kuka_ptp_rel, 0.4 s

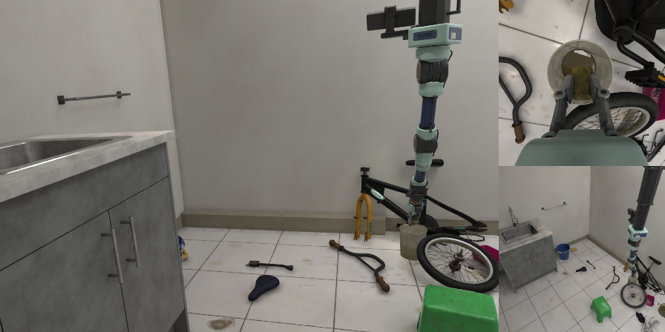R joints 56 7 27 2 -17 161, 163 -243 223, 17 -25 -95, -63 -77 8, 28. Torso joints 21. Base. Camera -685 1766 1072, 72 -65 -22, -68 -73 -7

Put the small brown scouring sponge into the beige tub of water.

PTP_REL {A1 -0.43, A2 2.71, A3 -5.40, A4 -1.91, A5 2.03, A6 2.18}
GRIP(27.0)
